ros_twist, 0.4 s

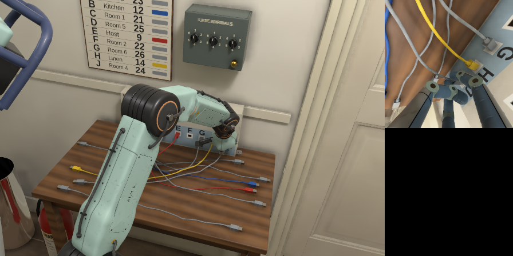R 592 -200 62, 48 -1 -88, 88 2 48, 15, tips 0 25 110, 9 5 147, -9 4 146. Base. Camera -409 -289 843, 80 17 -57, 24 -97 6

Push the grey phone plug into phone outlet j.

twist: {linear: {x: 0.013, y: -0.008, z: 0.003}, angular: {x: 0.00, y: 0.00, z: 0.00}}
gripper: {position: 0.000}
thumb: {thumb_x: 0.000, thumb_y: 0.000, thumb_z: 0.000}
index: {index_x: 0.000, index_y: 0.000, index_z: 0.000}
middle: {middle_x: 0.000, middle_y: 0.000, middle_z: 0.000}
cmd_vel: {linear: {x: 0.000, y: 0.000}, angular: {z: 0.000}}
